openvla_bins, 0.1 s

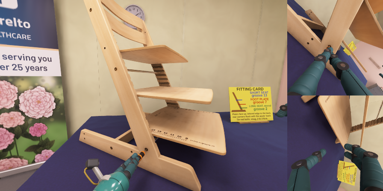R 389 77 307, -25 37 90, -16 -93 34, 46, tips 0 -32 145, 12 31 147, -12 31 146. L -19 196 359, 46 -11 88, 61 -68 -41, 0, tips 0 -12 148, 12 -14 157, -12 -41 157. Base. Head 0 9. Camera 361, 0 -99 -15

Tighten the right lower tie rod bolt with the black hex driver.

128 128 128 128 128 128 93 128 128 128 128 128 128 128 128 128 128 129 128 131 127 134 0 128 128 128 128 128 128 128 128 128 128 128 128 128 128
